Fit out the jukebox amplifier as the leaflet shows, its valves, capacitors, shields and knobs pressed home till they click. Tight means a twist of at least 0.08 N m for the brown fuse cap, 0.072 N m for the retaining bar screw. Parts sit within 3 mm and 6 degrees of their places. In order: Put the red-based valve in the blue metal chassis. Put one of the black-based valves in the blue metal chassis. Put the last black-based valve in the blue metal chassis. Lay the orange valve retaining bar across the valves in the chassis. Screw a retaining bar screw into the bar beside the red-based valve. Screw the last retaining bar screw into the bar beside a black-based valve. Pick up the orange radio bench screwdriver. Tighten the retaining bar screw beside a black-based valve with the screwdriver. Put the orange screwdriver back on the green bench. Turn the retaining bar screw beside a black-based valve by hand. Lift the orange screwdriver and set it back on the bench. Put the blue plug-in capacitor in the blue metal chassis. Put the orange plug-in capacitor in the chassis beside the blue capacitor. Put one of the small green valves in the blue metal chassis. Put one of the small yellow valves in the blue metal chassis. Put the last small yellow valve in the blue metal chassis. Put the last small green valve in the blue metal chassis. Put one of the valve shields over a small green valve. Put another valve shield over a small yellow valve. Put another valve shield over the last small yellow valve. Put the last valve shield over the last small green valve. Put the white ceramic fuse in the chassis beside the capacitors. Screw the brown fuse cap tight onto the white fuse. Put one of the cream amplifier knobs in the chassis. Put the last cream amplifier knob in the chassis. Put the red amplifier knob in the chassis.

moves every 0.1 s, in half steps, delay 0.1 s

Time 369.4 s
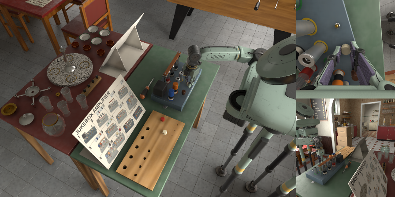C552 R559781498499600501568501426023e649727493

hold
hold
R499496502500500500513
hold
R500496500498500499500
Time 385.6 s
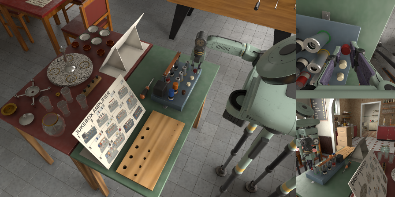C552 R573778525500600500593500463023e655727490

R501502498499536502500
R501502498500536500500e504488495
R502502501500536500500
R501500502500536500500
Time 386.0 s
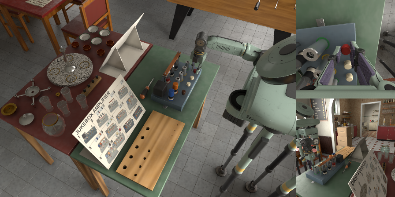C552 R573779525500600500579500438023e656725489

R499502502500528500500
R499508502500512500500
R499512502
R500512500
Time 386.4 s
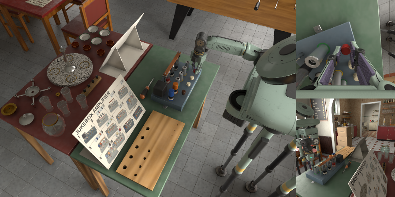C552 R573780525500600500568500427023e656726489

R500512500
R500512500
R500516500
R500522500e500502500
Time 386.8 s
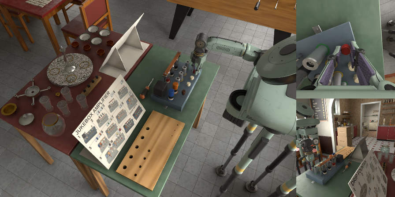C552 R573781525499600500568501427023e656726489

R500526500
R499500502
R499498502
hold
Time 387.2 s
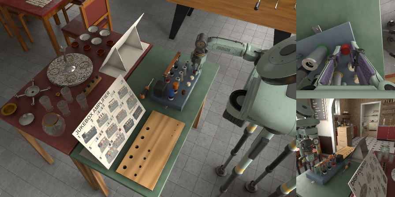C552 R573781525499600500568501427023e656726489

hold
hold
hold
R500500500500500500500
hold
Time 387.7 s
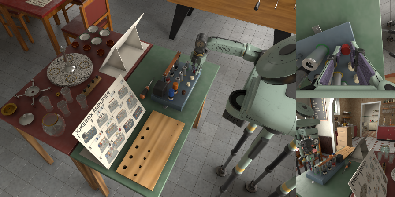C552 R573781525499600500568501427022e656726489

hold
hold
R500500500500500500513
hold
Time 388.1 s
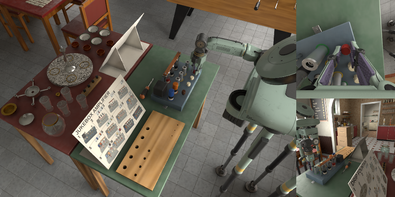C552 R573781525499600501568501427024e656726489

hold
hold
hold
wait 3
R500494500
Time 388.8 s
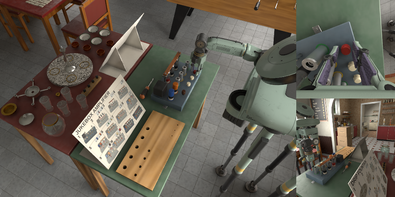C552 R573781525499600500568501427036e656726489

R500494500499500498500
hold
R500500500500500500500
hold
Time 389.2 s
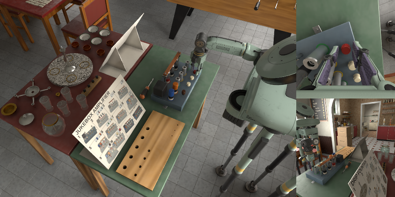C552 R573780525500600500568500427036e656725489

R500496500500500500524
R501482498
R504460493500496500500
R515430471500486500500e514470481
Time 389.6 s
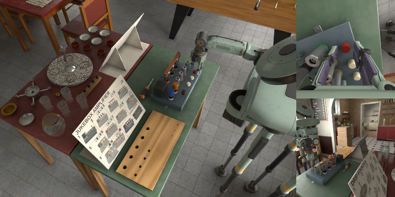C552 R573776524500600500569500427049e656724488

R524406444500476500500e526458468
R535402422500466500500e537462458
R539412413500460500500e539474457
R532444432498468499500e530490469
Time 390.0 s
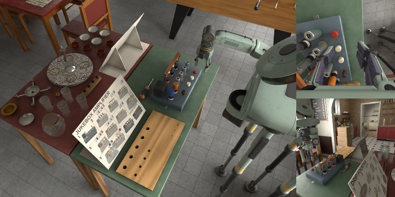C552 R580756509499600501584501445060e663716480

R521470454498478499500e518498482
R508490479e506500493
R502498494
R500502500
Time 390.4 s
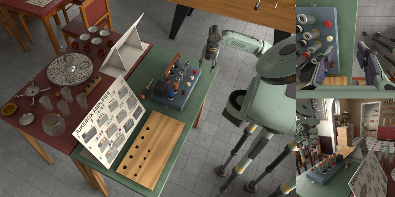C552 R583752503499600501589501454060e666716477

R500502500498500499500
hold
R500500500
hold
R500502500
hold
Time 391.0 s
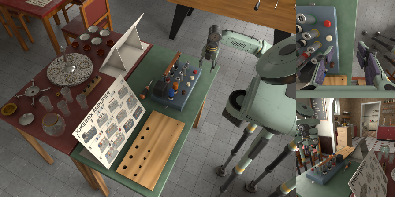C552 R583752503499600500589500454060e666716477

hold
hold
hold
hold
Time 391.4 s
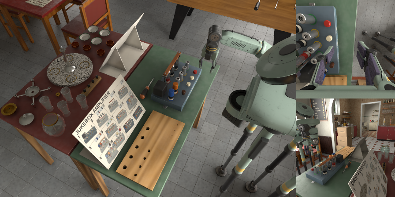C552 R583752503499600500589500454060e666716477

hold
hold
hold
hold
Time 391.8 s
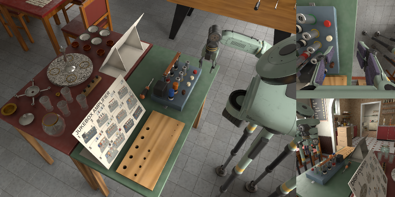C552 R583752503499600500589500454060e666716477

done
